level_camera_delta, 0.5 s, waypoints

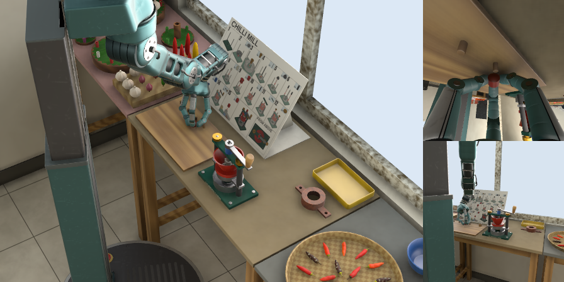R -61 1559 1769, -9 81 -58, 79 -30 -54, 13, tips 0 -18 151, 17 10 152, -6 3 151. Base. Camera 1590, 0 68 73, 100 0 0

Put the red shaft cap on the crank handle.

R489487487507512497488t500507497i491494495m503499499
